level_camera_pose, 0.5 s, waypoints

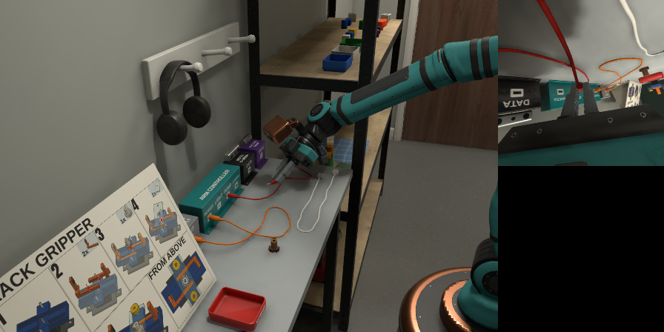R 65 622 1142, -65 64 -41, 52 -1 -85, 10. Camera 682, -1 45 89, 100 3 0
R516656536435564459552499415010

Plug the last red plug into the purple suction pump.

R522654563423564507491500400000
